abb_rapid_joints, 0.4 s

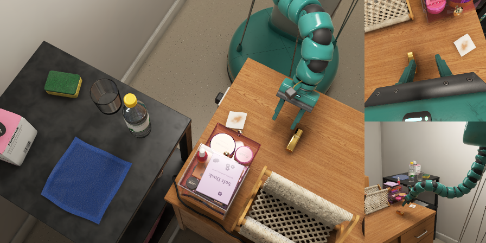R joints -52 8 6 24 -17 -31 45, 612 165 83, 60 0 -80, 0 -100 0, 50. Torso joints 747. Camera 1155 178 1367, -28 -21 -94, -50 86 -4
MoveAbsJ [-51.8,7.8,5.6,23.7,-17.0,-31.1,44.8], vmax, fine, tool0;
g_MoveTo 50.1;
Set_torso [747.2];

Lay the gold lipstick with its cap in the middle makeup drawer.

MoveAbsJ [-54.7,10.4,3.4,20.2,-19.7,-30.3,48.4], vmax, fine, tool0;
